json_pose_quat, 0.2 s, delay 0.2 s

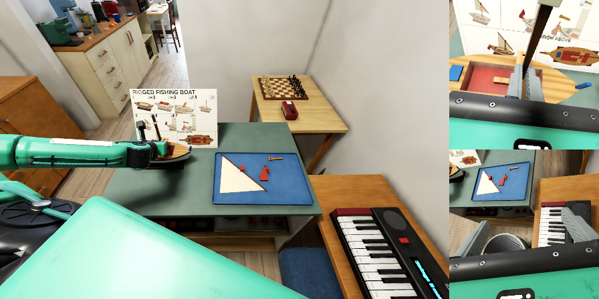R 381 -437 436, 52 55 -66, 60 -78 -18, 110. L 495 491 153, 75 36 -56, 39 -92 -8, 7. Base. Head 23 48. Camera 125 31 686, 62 26 -74, 39 -92 0
{"right": {"position": [0.381, -0.437, 0.436], "rotation": [0.207, -0.873, -0.258, -0.359], "gripper": 0.110}, "left": {"position": [0.495, 0.491, 0.153], "rotation": [0.125, -0.869, -0.157, -0.451], "gripper": 0.007}, "base": [0.000, 0.000, 0.000], "head": [0.401, 0.837]}

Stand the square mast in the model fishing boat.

{"right": {"position": [0.382, -0.437, 0.436]}, "left": {"position": [0.497, 0.495, 0.166], "rotation": [0.110, -0.870, -0.166, -0.451], "gripper": 0.000}}
